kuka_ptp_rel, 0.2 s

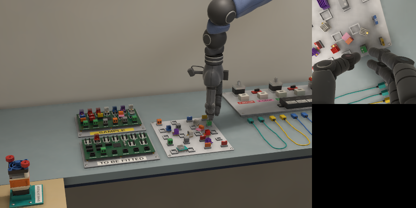R joints 124 41 -126 116 -69 16 -128, 696 -254 56, 1 -2 -100, 31 -95 2, 14, tips 0 -19 177, 15 18 178, -15 18 178. Torso joints 526. Base. Camera 5 1234 774, 48 -78 -39, -85 -52 -1

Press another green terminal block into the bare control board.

PTP_REL {A1 -0.18, A2 -0.03, A3 -0.06, A4 -0.07, A5 0.12, A6 -0.15, A7 -0.03}
GRIP(13.6)
